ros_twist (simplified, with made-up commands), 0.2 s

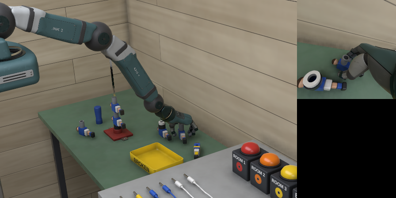R 726 54 724, 18 36 -92, 90 -44 0, 46, tips 15 16 124, 21 77 125, 4 78 125. Base. Camera -279 -1469 1600, 46 81 -37, 85 -52 -8

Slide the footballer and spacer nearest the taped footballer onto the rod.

twist: {linear: {x: 0.000, y: 0.000, z: 0.000}, angular: {x: 0.00, y: 0.00, z: 0.00}}
gripper: {position: 0.028}
thumb: {thumb_x: 0.000, thumb_y: 0.060, thumb_z: 0.000}
index: {index_x: 0.000, index_y: -0.055, index_z: 0.000}
middle: {middle_x: 0.000, middle_y: -0.064, middle_z: 0.000}
cmd_vel: {linear: {x: 0.000, y: 0.000}, angular: {z: 0.00}}
